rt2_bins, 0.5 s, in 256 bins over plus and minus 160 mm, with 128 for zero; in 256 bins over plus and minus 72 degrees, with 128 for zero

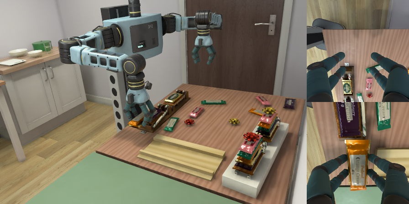R 496 -391 80, 1 -1 -100, 97 26 1, 40, tips 18 -28 131, 19 28 131, -19 28 131, -19 -28 131. L 403 140 170, 0 0 -100, 97 24 0, 53, tips 18 34 131, 19 -35 131, -19 -35 131, -19 34 131. Base. Camera 1193 -928 544, -69 60 -41, 68 72 -8

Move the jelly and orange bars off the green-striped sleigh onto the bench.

0 131 99 118 129 129 90 197 128 128 128 128 128 128 128 128 128 128 128 128 128 128 128 128 128 128 134 128 128 128 128 128 128 128 128 128 128 128 128 128 128 128
